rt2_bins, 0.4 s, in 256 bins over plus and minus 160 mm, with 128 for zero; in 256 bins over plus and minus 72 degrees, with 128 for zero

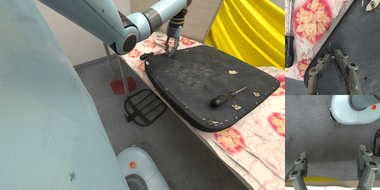R 217 -242 744, 0 0 -100, 0 100 0, 104. L 546 425 818, 0 0 -100, 37 -93 0, 10. Camera 116 63 1104, 35 52 -78, 83 -55 0

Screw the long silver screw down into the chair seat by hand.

0 128 128 128 128 128 128 0 128 128 128 128 128 161 213
